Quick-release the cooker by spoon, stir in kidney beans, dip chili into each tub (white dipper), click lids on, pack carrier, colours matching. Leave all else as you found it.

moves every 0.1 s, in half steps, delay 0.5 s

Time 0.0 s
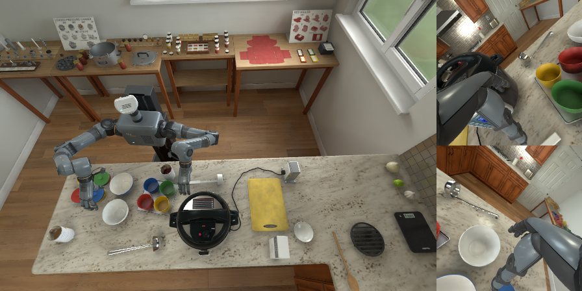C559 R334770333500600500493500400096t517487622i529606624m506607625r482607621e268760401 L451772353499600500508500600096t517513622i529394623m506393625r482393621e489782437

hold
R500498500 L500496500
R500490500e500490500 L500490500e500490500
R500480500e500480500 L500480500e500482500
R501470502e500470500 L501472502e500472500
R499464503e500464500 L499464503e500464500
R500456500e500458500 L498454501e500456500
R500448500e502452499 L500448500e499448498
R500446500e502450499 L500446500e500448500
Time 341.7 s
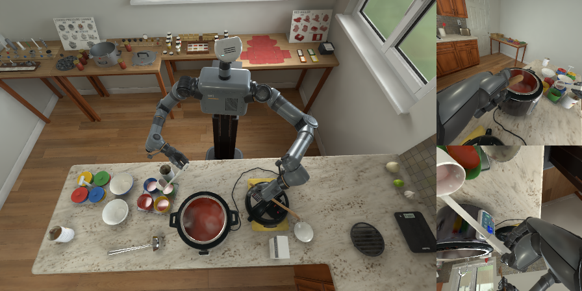C559 R451752370560491421551581530013t517529624i525559624m506559624r487555621e408758486 L542731331444574537552496585000t557401577i525454556m506456553r486458547e619717413

R497480497514512469500
R497486499515514471500
R499492498515516473500
R502498499515518471500e530520518
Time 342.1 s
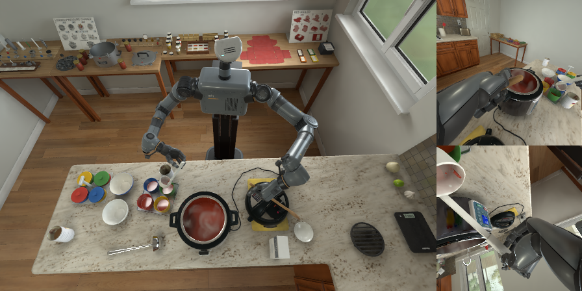C559 R448743368555489417569562538013t517529624i525559624m506559624r487555621e407758481 L542731331444574537552496585000t557401577i525454556m506456553r486458547e619717413

R504504500513520472500r499499500
R504510500513522474500
R504512500514522475500
R504516500513522474500r499498499
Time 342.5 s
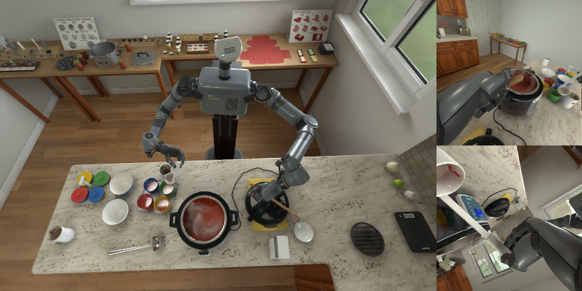C559 R447739367544488411584540536013t517529624i525559624m506559624r487555621e410760481 L542731331444574537552496585000t557401577i525454556m506456553r486458547e619717413

R503518503513522474500
R501520502513522474500
R500520500513522474500
R498522501515524473500r499499500
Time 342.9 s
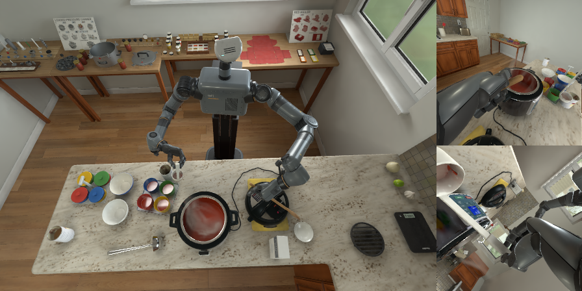C559 R447740366528490404595518526013t517529624i525559624m506559625r487555621e416764486 L542731331444574537552496585000t557401577i525454556m506456553r486458547e619717413

R496522501516524475500
R494524500514522475500
R494524500512520476500
R496516500509514484500
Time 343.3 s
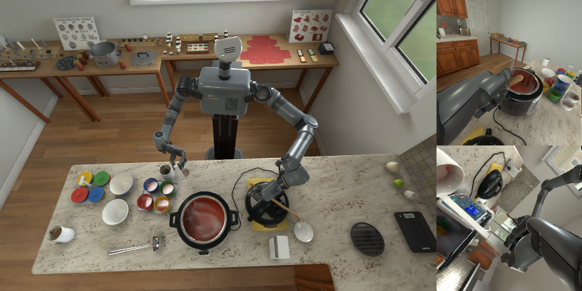C559 R447744366510497401599496510013t517529624i525559624m506559624r487555621e424767493 L542731331444574537552496585000t557401577i525454556m506456553r486458547e619717413

R498504501
hold
Rr499498499
hold
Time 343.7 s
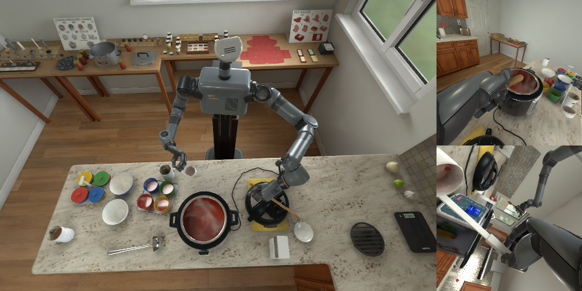C559 R445750366494508401597477492013t517529624i525559624m506559625r487555621e431768498 L542731331444574537552496585000t557401577i525454556m506456553r486458547e619717413

hold
hold
Rt505535485r499499500
hold
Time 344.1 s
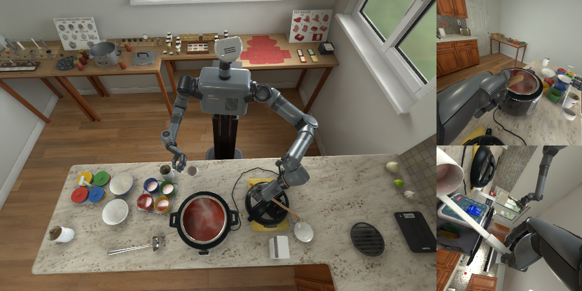C559 R445751366490511401595473487013t517529624i525559624m506559625r487555621e433768500 L542731331444574537552496585000t557401577i525454556m506456553r486458547e619717413

R498508501503506492500
R494520500510514481500
R489528500514520475500
R487530499516524475500
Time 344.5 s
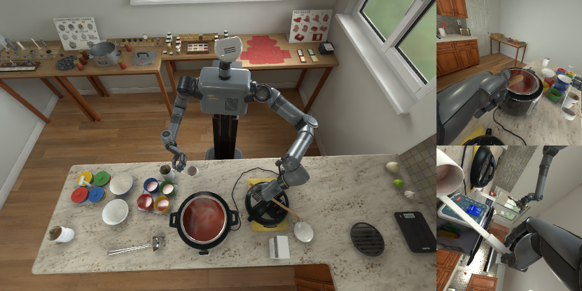C559 R445751366490511401595473487013t517529624i525559624m506559624r487555621e433768500 L542731331444574537552496585000t557401577i525454556m506456553r486458547e619717413

R487532499516524475500
R485532499513524474500
R485532499513522474500
R487530501516522475500
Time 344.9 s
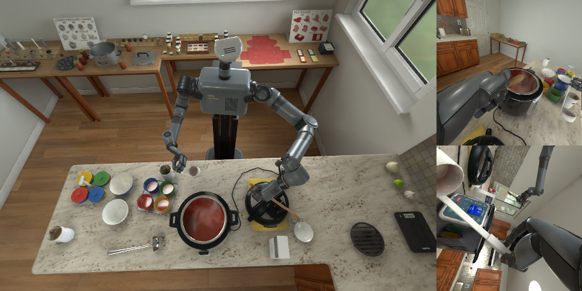C559 R444754366485517403591465480013t517529624i525559624m506559625r487555621e435768501 L542731331444574537552496585000t557401577i525454556m506456553r486458547e619717413

R493528498517520477500
R497520497514518480500e363440488
R496518500512518481500e345420469
R496526500516518479500e383430461
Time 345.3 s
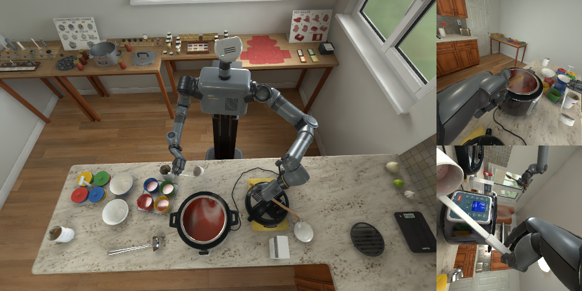C559 R440762366473532409578452460013t517529624i525559624m506559625r487555621e438768504 L542731331444574537552496585000t557401577i525454556m506456553r486458547e619717413

R500530500520520480500e434458461
R506528500525520480500
R513528501525518480500
R516528503525516482500i498479491r499498499
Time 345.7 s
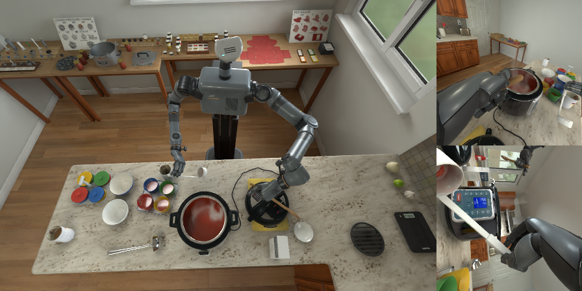C559 R439768366467547418562446444013t517529624i525559624m506559625r487555621e421761504 L542731331444574537552496585000t557401577i525454556m506456553r486458547e619717413

R516530503527516481500
R520530501530516482500
R523530500530514482500r499499500
R530528501532512482500e501510451
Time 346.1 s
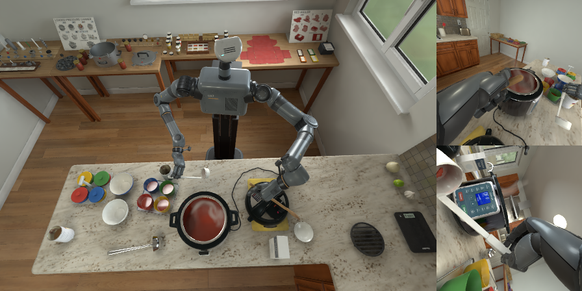C559 R439775366465565432545448427013t517529624i525559624m506559625r487555621e404751495 L542731331444574537552496585000t557401577i525454556m506456553r486458547e619716413

R533530502532512484500e504512449
R533530502532512484500
R530530501532512484500
R529532502532512484500
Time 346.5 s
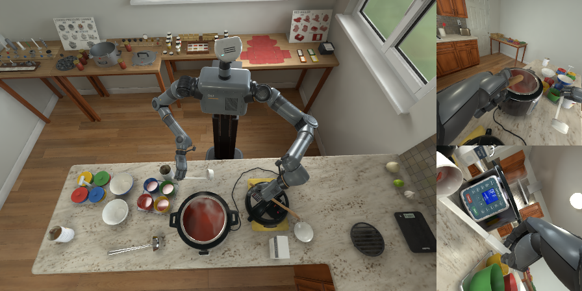C559 R443783367467581452529460413013t517529624i525559624m506559624r487555620e402752487 L542731331445574537552496585000t557401577i525454556m506456553r486458547e619716413

R529534502530510484500
R524540502525508486500
R518550502518506491500
R509560501509504495500
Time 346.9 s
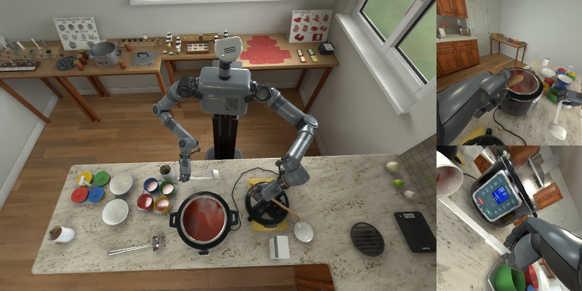C559 R450790369475594476517480404013t517529624i525559624m506559625r487555620e403755477 L542731331444574537552496585000t557401577i525454556m506456553r486458547e619716413

R503564501503502497500
R501554502
R501540502
R500520500
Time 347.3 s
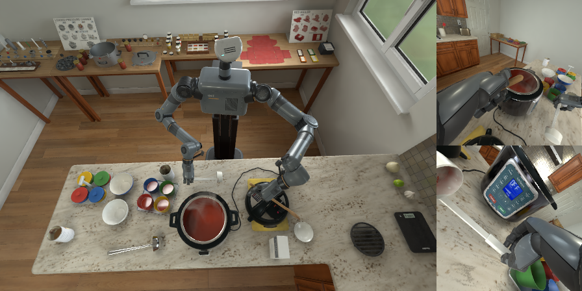C559 R455799370483599497509499400013t517529624i525559625m506559625r487555620e408759469 L542731331444574537552496585000t557401577i525454556m506456553r486458547e619716413

hold
hold
hold
hold
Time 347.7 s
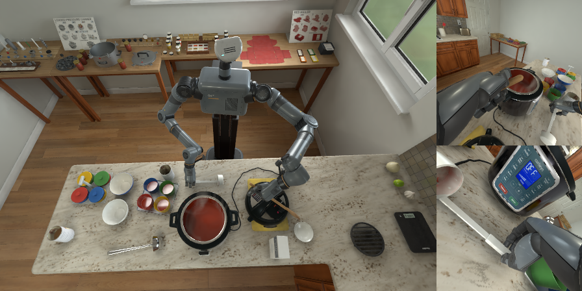C559 R456811370485599500508502400013t517529624i525559625m506559625r487555620e412762469 L542731331444574537552496585000t557401577i525454556m506456553r486458547e619716413

hold
hold
hold
R500502500
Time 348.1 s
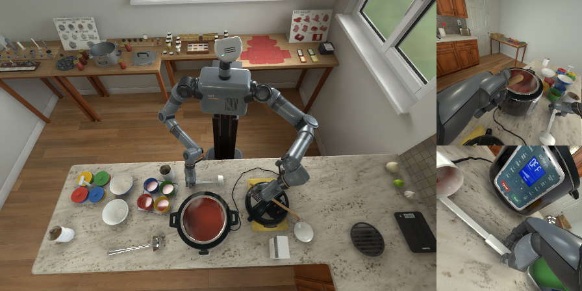C559 R456813370485599500508501400013t517529624i525559625m506559625r487555620e412762470 L542731331444574537552496585000t557401577i525454556m506456553r486458547e619716413

R500504500
R501506502
R501506502
R500506500
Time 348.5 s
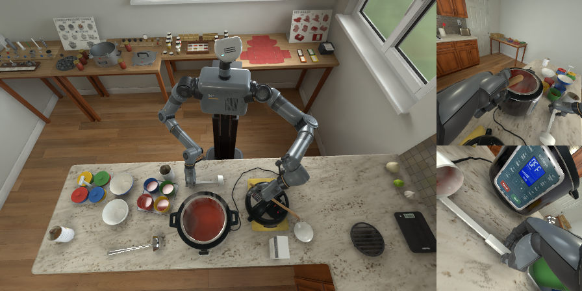C559 R456813370485599500508501400013t517529624i525559625m506559625r487555620e412762470 L542731331444574537552496585000t557401577i525454556m506456553r486458547e619716413

R500506500
R500508500
R500508500
R500500500
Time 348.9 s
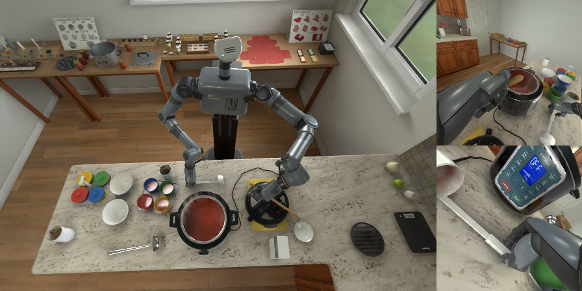C559 R456814370485599500508501400013t517529624i525559625m506559625r487555621e413762470 L542731331444574537552496585000t557401577i525454556m506456553r486458547e619716413

hold
R500500500
hold
hold
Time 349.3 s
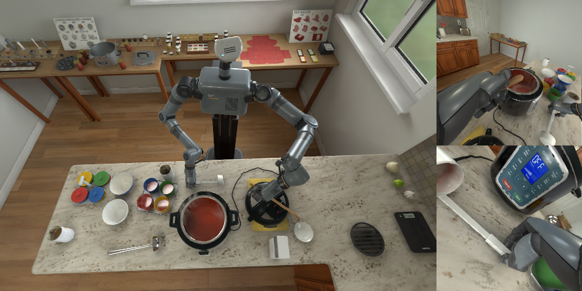C559 R456815370485599500508501400013t517529624i525559624m506559624r487555621e413763470 L542731331444574537552496585000t557401577i525454556m506456553r486458547e619716413

hold
Rt504530489i499482492m500488494r499499500 L522486500495500498500
R498494501t502513497i500492498m500495498 L543474501489500498500
R500466500t500499500i500501500m500501500r500501500 L552470502487500499500
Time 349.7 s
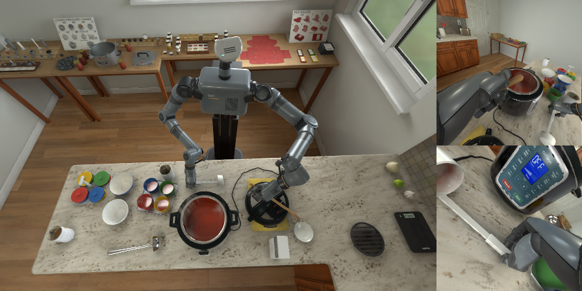C559 R456815370485599500508501400013t517529624i525559624m506559625r487555621e413763470 L542731331444574537552496585000t557401577i525454556m506456553r486458547e619716413

R501436502r500501500 L553470504486500497500
R504426505499500498500m500501500r500502500 L552470502486498497500
R508432510495500493500i500500499 L549470501489498498500
R519450521492498486500t500497500i501506500m500506500r499509500 L549470501489500498500
